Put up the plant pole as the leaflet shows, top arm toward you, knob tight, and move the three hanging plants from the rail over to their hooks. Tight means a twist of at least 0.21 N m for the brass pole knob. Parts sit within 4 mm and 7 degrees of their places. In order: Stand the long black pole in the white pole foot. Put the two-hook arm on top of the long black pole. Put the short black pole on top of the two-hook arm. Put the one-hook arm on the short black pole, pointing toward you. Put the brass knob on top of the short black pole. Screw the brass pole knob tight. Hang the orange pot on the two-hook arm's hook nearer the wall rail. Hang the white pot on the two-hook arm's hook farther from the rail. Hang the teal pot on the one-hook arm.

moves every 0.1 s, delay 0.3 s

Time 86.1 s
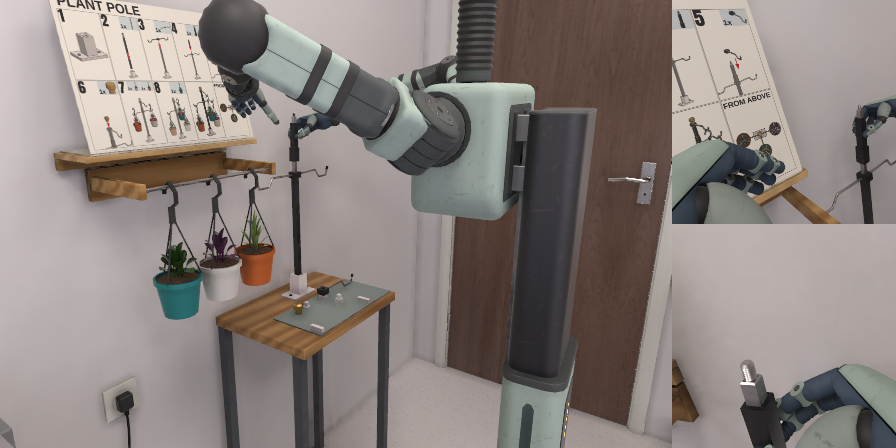C515 R470532608446552434424503565011t513527605i521550605m505551605r492536547e580490596 L459514523539572558564524427080t513510603i518411604m503411605r489410602e471484407

R501504499
R501504499
R501505498
R501505499
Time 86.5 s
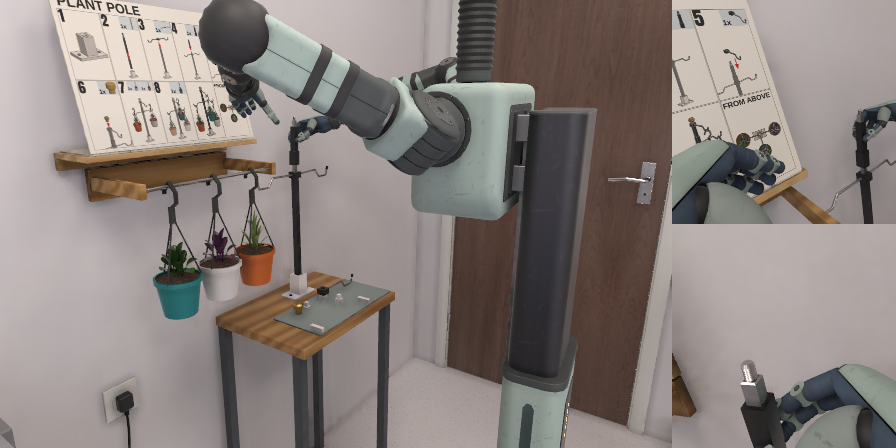C515 R470534608446553434424503565011t513527605i521550605m505551605r492536547e579491596 L459514523539572558564524427080t513510603i518411604m503411605r489410602e471484407

R501505499
R501504499
R501504498
R501503498
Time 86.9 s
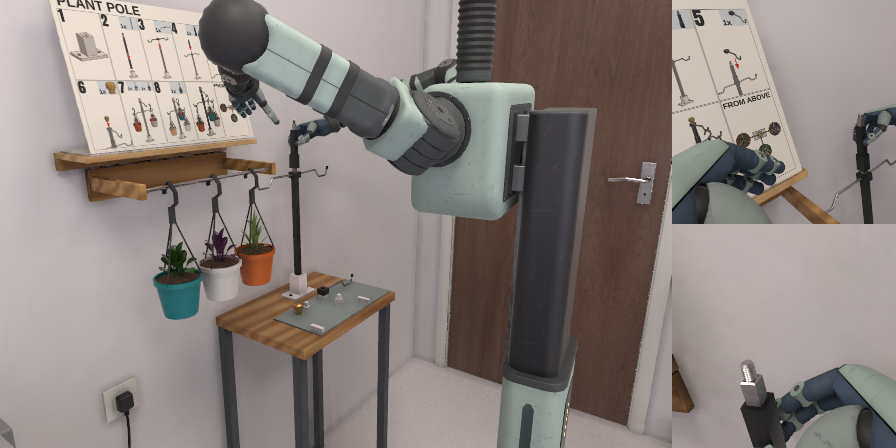C515 R470537609446553434424503565011t513527605i521550605m505551605r492536547e579492596 L459514523539572558564524427080t513510603i518411604m503411605r489410602e471484407

R501503499
R501502499
R501502499
hold
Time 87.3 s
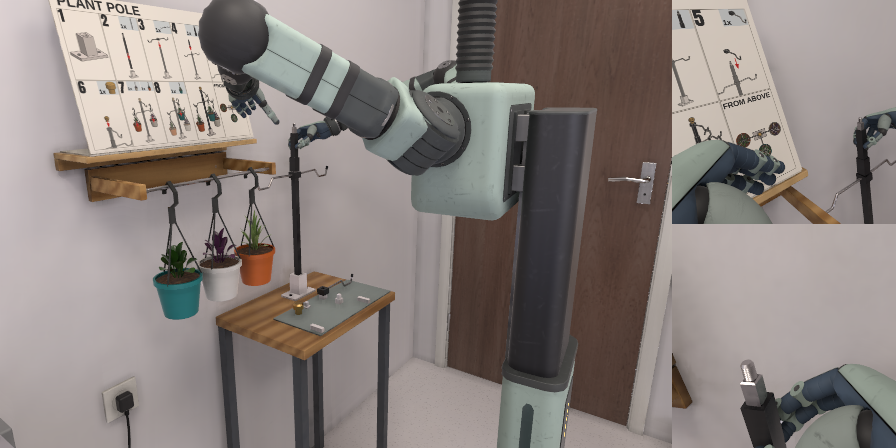C515 R470538608446553434424502565011t513527605i521550605m505551605r492536547e579493597 L459514523539572558564524427080t513510603i518411604m503411605r489410602e471484407

R501502499
hold
hold
R502501500t502512497i498492497m500496499
